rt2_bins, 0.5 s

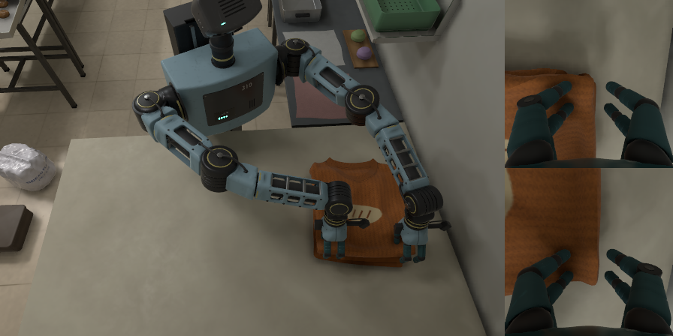R 594 67 77, 25 -3 -97, 83 -51 23, 49, tips 18 -33 131, 19 32 131, -19 32 131, -19 -32 131. L 710 253 78, 30 0 -95, 82 -51 26, 47, tips 18 31 131, 19 -32 131, -19 -31 132, -19 32 131. Base. Camera 745 -281 1023, -45 25 -86, 48 88 0

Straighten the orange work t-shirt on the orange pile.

0 125 130 147 130 132 128 24 128 107 129 128 151 128 128 151 128 128 106 128 127 129 139 128 129 128 34 128 150 128 128 106 128 128 105 128 128 150 128 128 128 128
